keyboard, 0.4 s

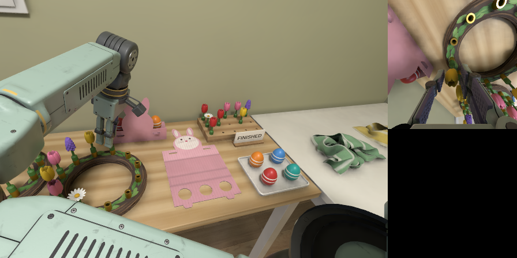R -217 361 450, -25 97 5, -17 0 -99, 33. Camera 455, 4 58 81, 100 -8 0

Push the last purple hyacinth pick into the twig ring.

> d14 r56 w3
